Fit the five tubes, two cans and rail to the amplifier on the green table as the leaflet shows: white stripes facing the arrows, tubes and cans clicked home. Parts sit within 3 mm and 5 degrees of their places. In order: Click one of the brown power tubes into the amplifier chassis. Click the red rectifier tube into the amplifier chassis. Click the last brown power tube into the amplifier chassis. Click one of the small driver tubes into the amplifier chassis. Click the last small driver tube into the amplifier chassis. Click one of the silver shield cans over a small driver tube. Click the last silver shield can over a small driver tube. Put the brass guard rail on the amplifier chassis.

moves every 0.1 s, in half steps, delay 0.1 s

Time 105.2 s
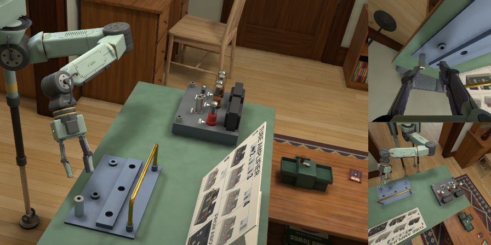C533 R448713493533577445586500551044e461663609

R501516472
R504510490
R503504497500500500500
R501500501
hold
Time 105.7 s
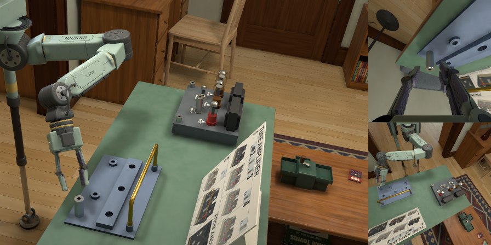C533 R448716487531576443588500548044e461665606

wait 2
R503508494
R509518486
R515534475
R518544469
R516544471
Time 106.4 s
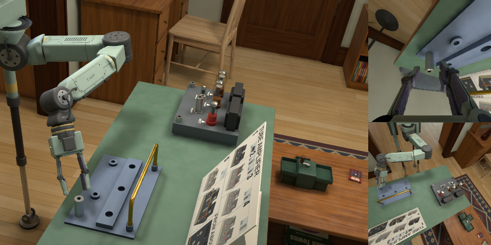C533 R450721484531576443588500548044e462669603

R515536475
R510526482
R507518487500500500460
R504508493500500500460
R501504496500500500460
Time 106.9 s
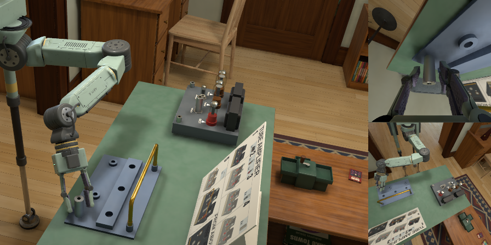C533 R453728479531577444588500548040e462672599

R501502499500500500464
hold
hold
hold
R500486500
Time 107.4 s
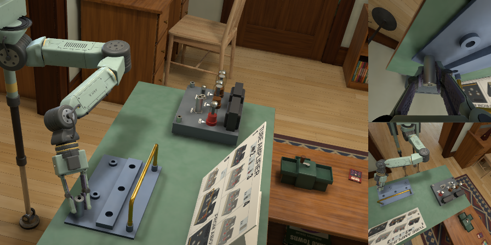C533 R453728478531577444588500548025e462672599

R501472504
R511458520500496500500
R525454543501490501500
R538456569503484503500
R551458587503480503500e497478578
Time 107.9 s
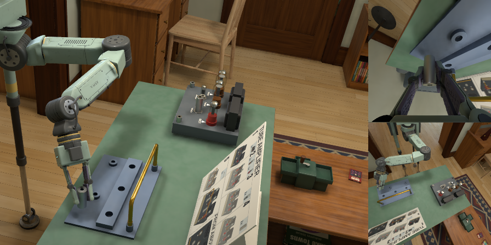C533 R456720484533577445585500552024e461666606

R556464596503478503500
R558468597503478503500
R558470600504478501500
R559472601504478501500
R560474603504478501500
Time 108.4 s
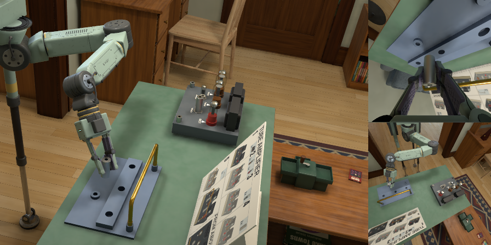C533 R470711509541579454574501567024e458661629

R560476603503476503500e474492583
R559476601501476501500
R559476601501476501500
R559478604503478500500
R560480603503478500500
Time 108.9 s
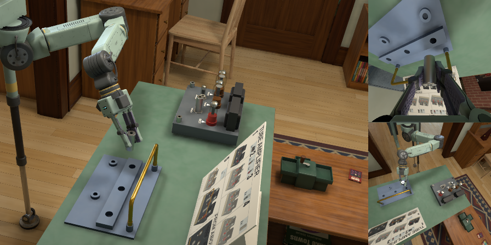C533 R485705535548580464559501581024e450659649

R560480603503476500500
R559482601501476501500e462500559
R558482603501476499500e464504552
R559484604501476499500
R558486603501478499500
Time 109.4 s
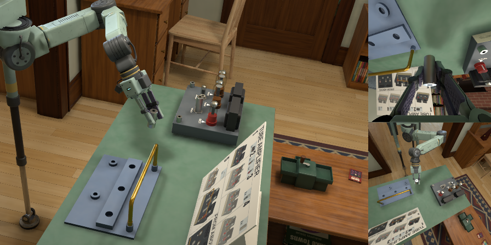C533 R499700559553581474544500590024e442658662

R559488604501478499500
R559488601501476499500
R562488604500476497500
R559490604500476497500
R559492604500476497500
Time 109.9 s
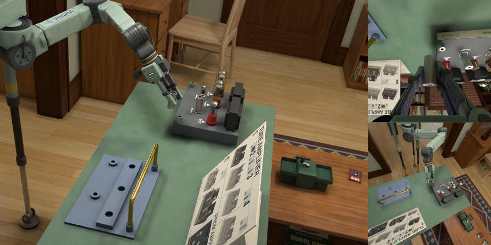C533 R514697585558580486525499597024e433658672

R559492604500476497500
R559494604501478496500e484512518
R558496603501478496500
R558498603499476496500
R559498601499476496500
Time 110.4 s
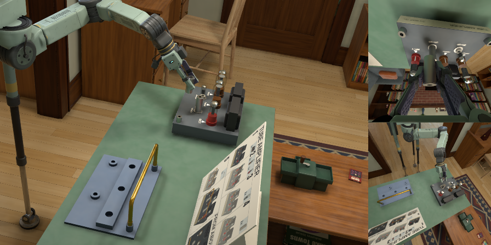C533 R530695614562579499503499600024e428661677

R556502601501476496500
R548508584501480496500
R537512564501486496500
R522518537500492497500
R508520517
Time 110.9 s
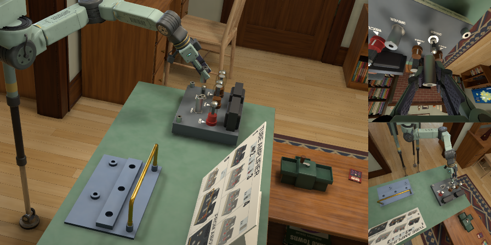C533 R542697635563577509487499599024e428662678

hold
R500504500
hold
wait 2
R501510499
R501520499
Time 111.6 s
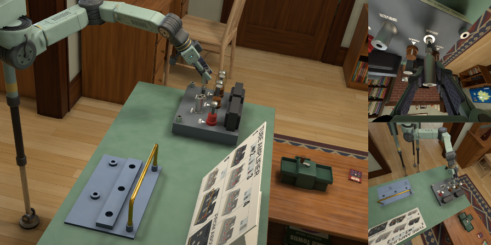C533 R543699637564577510485499599024e428663678

R501530499500498500500
R500536500
R499546499
R500550500
R500542500
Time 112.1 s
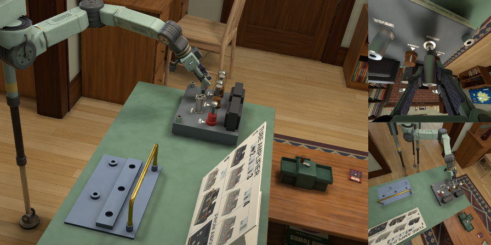C533 R543707637563577511484499599024e428667679

R500528500e500520503
R500520500e501518501
R500516500
hold
hold
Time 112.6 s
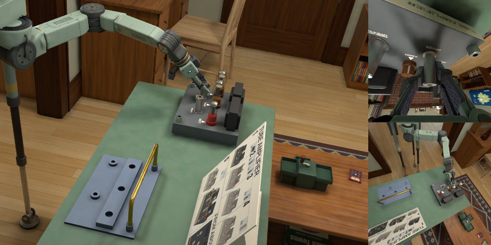C533 R543715637563577511484499599024e428672679

hold
hold
R500508500
R500516500
R501520499
R500524500
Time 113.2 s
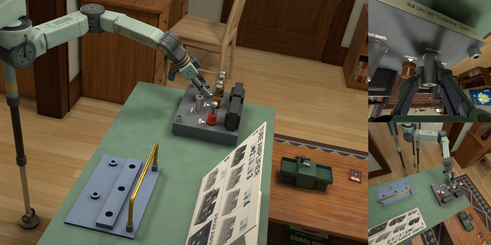C533 R543716637564576511484499599024e428672679

R501526499
R501524499
R501516499
R501508499
R501502499
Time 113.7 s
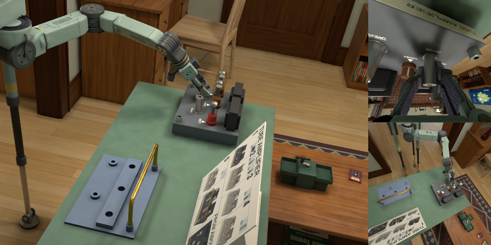C533 R543716637564576511484499599024e428672680

R501496499
hold
hold
R501498499501500501520
hold
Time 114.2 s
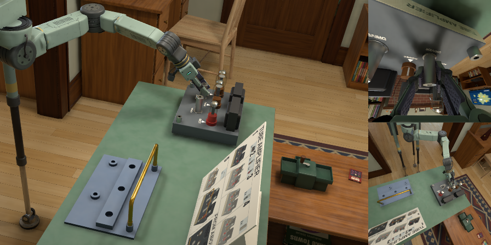C533 R543716637564576511484499599025e428672679

R500500500
R499502501499500501500
hold
hold
hold
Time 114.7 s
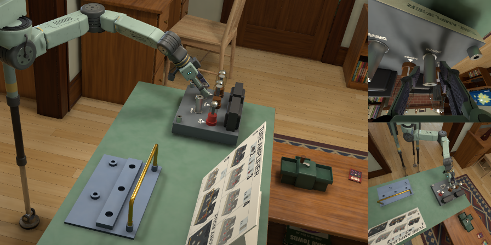C533 R543716637563577511485499599044e428672679

hold
R490488498
R479474495
R458450488499500499500
R441434479497498500489
R428432466494494500500
R429438452492492500500
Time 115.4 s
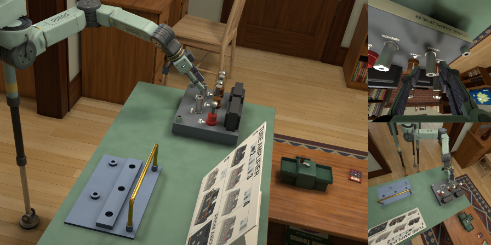C533 R534705634564577510484500599043e422664683

R428450434486488500500e492478500
R433466422482486501500
R438482410479482501500
R445492403479480501500
R449498399477480500500
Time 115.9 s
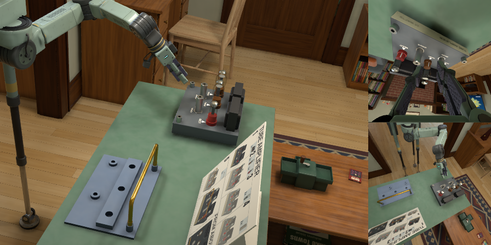C533 R518696618563577507473513595033e422660682

R451502394476480501500
R454504397476480501500
R455502393476480501500
R459502395476480501500e556502446
R461502393476480501500
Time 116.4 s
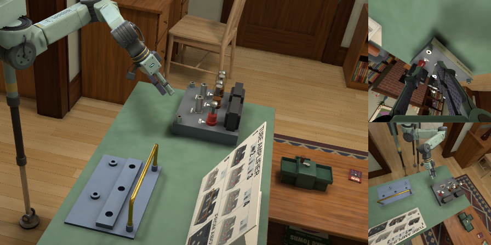C533 R505696592562578503457531585033e432658673

R465502395476480501500
R465502392476480501500
R468502392476480501500
R469502393477480500500
R472502393476480501500e547504407
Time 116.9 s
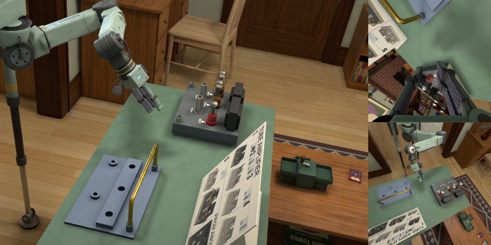C533 R495696561562579497441548565033e449657650

R472502391477480502500e544508405
R477502389477480502500e539506399
R479502389476480501500e531506400
R481500391476480501500e524506401
R481502388476480501500e520510397
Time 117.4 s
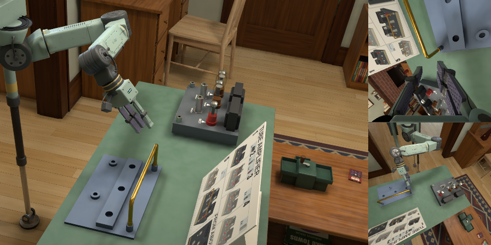C533 R489697533562579493430558542033e459658624

R485504389477480502500e515514400
R486506394477482502500
R493510409482484501500
R500514428484488501500
R506516455489494500500
